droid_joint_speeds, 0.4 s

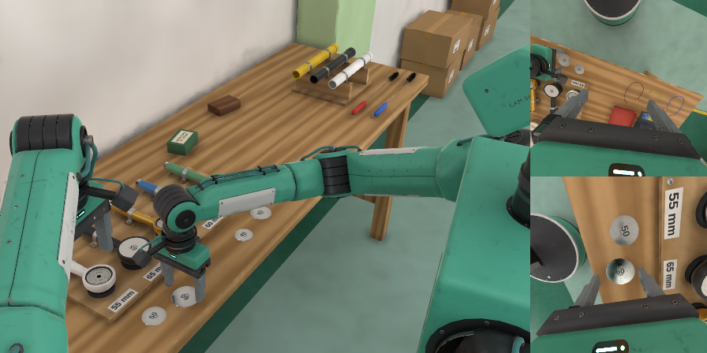R joints 60 23 -67 86 62 -98 154, 624 -96 834, -1 0 -100, 99 -14 -1, 71. L joints 100 34 -84 90 -81 101 -123, 623 167 1117, 0 0 -100, 0 100 0, 110. Torso joints 629. Camera 156 599 1681, 32 -76 -56, -92 -40 2

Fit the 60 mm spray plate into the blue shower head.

[-0.07, 0.00, -0.02, -0.07, -0.06, 0.09, -0.05, 0.36, 0.00, 0.00, 0.00, 0.00, 0.00, 0.00, 0.00, 0.00, 0.000]
